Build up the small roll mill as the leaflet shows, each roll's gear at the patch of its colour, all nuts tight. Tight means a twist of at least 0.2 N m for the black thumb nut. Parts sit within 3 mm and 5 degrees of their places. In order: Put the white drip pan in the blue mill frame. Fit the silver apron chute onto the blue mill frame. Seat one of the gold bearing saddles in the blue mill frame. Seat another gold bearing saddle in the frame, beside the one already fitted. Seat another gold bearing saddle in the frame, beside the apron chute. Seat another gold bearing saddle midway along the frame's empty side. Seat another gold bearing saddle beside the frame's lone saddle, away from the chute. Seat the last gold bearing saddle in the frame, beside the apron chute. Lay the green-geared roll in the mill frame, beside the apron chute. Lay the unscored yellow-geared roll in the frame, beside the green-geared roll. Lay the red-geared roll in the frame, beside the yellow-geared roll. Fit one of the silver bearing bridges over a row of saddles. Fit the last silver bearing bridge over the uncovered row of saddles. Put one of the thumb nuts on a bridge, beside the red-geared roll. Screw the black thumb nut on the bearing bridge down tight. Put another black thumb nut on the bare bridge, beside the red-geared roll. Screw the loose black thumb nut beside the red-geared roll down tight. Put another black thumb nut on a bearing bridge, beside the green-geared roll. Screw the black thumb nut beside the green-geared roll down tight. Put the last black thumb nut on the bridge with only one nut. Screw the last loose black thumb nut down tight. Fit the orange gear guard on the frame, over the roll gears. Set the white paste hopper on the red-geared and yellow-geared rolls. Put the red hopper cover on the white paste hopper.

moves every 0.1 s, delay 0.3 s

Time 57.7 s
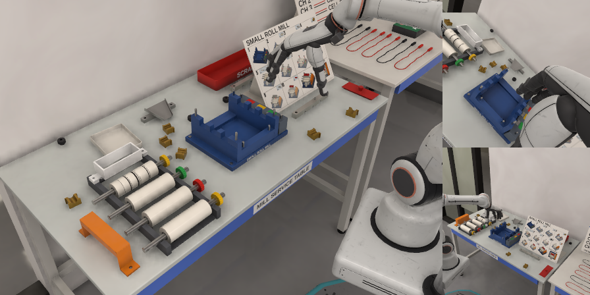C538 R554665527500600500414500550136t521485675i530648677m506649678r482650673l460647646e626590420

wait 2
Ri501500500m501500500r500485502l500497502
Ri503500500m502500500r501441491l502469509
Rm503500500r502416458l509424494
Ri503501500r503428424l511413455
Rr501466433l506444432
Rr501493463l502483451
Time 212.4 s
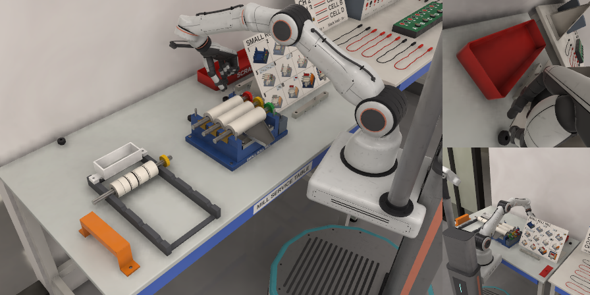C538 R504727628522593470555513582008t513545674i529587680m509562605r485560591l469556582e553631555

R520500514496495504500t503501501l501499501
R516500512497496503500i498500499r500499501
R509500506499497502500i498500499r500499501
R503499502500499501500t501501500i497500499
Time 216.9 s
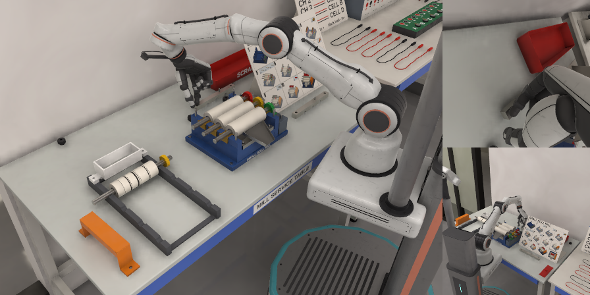C538 R473729599519592465544524587010t521544677i527587678m503562606r486557594l470555584e541640545

R498503495i495507500
Ri494508501
hold
R501501498i494509501
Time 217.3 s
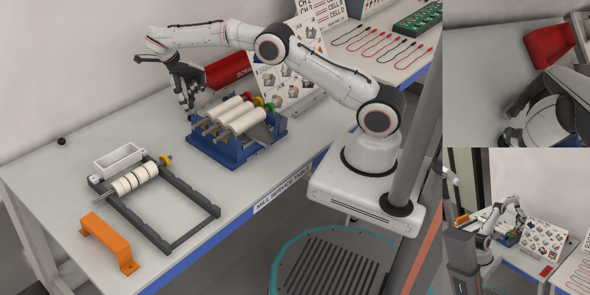C538 R469730596519592465544524587009t521544677i525586677m503562606r486557594l470555584e539643544

R501492498
R502482498i494509501
R501476500i502505501
R501478500i505503501
R501489500i505502500
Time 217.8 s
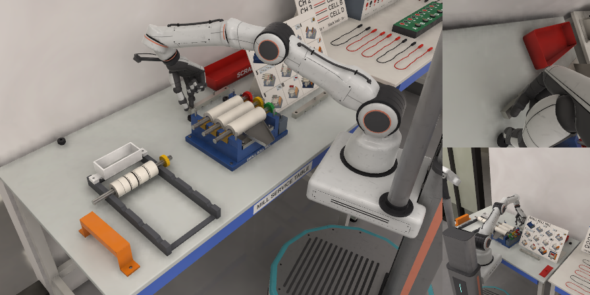C538 R469726595519591464544525586010t521544677i525588678m504562606r486557594l470555584e540641543

R501496500i503501500
hold
R502499500
Rm498500500
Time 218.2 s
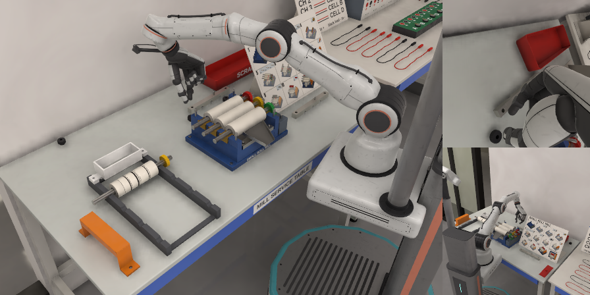C538 R469721595519591464544525586010t521544677i531589678m502562606r486557594l470555584e540640543

Rt500494502i501507502m498500504
Rt500476503i504526504m499504527
Rt500459502i507537503m499530556
Rt501453499i510547498m502571565
Rt501467497i508533496m497582545
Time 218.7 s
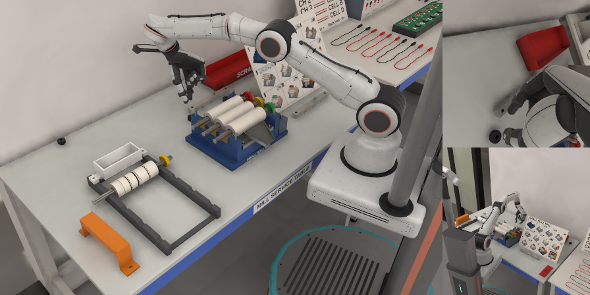C538 R469720595519591464544525586021t521537678i533597680m501561613r486557594l470555584e540640543

Rt500479496i501521495m496557515
Ri497508498m501526501
Ri495504499m503508499
Ri497504499m503503500
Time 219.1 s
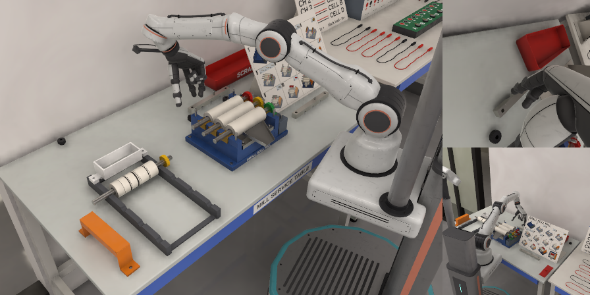C538 R469721595519591464544525586132t522489677i543645678m502641679r486557594l470555584e540640543

R501499500500499500500t500503501i497497501m503498500
R502498501501496501500t500508501i498490501m502492500
R504497502502493501500t500514501i498487501m502489500
R505495504503490502500t500513500i499490499m501489499
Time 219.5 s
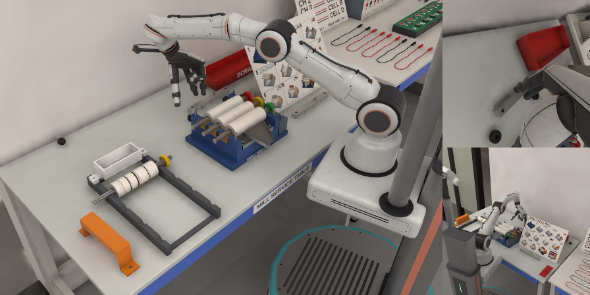C538 R469720596519591464543525587136t521485675i537648677m505649678r486557594l470555584e540640543

R506496505504487503500t500511500i499491500m501489500
R507497505505484504500t500511500i499489500m501488500
R507499506505483504500t500514500i499488500m501488500
R508499506505483505500t500512500i499490500m501488500
